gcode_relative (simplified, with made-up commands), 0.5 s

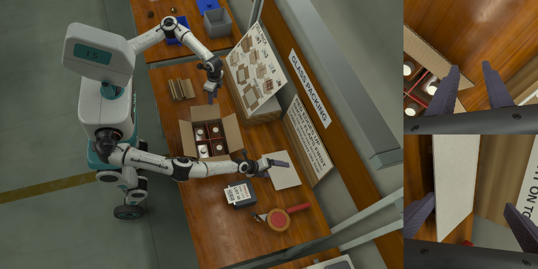R 830 -251 924, 83 10 -55, 54 6 84, 116. L 529 128 1013, 4 -7 -100, 52 85 -4, 39. Base. Camera 339 -853 2454, 7 47 -88, 100 -7 5

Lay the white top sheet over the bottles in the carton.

T1 G91 G1 X0.3 Y-0.2 Z0.3 A0.0 B0.0 C0.0 S28.2
